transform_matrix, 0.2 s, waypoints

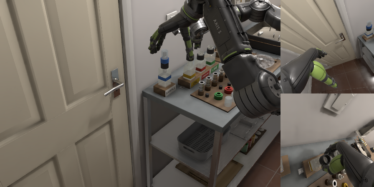R 616 -191 167, 1 -2 -100, 48 -88 2, 33, tips 15 23 124, 24 70 126, 6 71 125, -10 43 56, -22 42 51. L 463 339 442, 0 0 -100, -100 0 0, 96, tips 15 12 123, 21 -106 124, 4 -106 125, -13 -107 122, -28 -104 102. Base. Camera 104 1101 831, 45 -71 -54, -85 -52 -4
right matrix: 0.878 0.479 0.007 0.616 0.479 -0.877 -0.024 -0.191 -0.006 0.025 -1.000 0.167; gripper: 0.033; thumb: 0.015 0.023 0.124; index: 0.024 0.070 0.126; middle: 0.006 0.071 0.125; ring: -0.010 0.043 0.056; little: -0.022 0.042 0.051
left matrix: 0.002 -1.000 -0.003 0.463 -1.000 -0.002 -0.004 0.339 0.004 0.003 -1.000 0.442; gripper: 0.096; thumb: 0.015 0.012 0.123; index: 0.021 -0.106 0.124; middle: 0.004 -0.106 0.125; ring: -0.013 -0.107 0.122; little: -0.028 -0.104 0.102
base: 0.000 0.000 0.000

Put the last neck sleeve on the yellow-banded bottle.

right matrix: 0.878 0.479 -0.012 0.616 0.479 -0.878 -0.016 -0.191 -0.018 0.008 -1.000 0.155; gripper: 0.018; thumb: 0.016 0.034 0.122; index: 0.023 0.064 0.124; middle: 0.006 0.066 0.124; little: -0.021 0.041 0.051
left matrix: 0.001 -1.000 -0.003 0.462 -1.000 -0.001 -0.004 0.339 0.004 0.003 -1.000 0.442
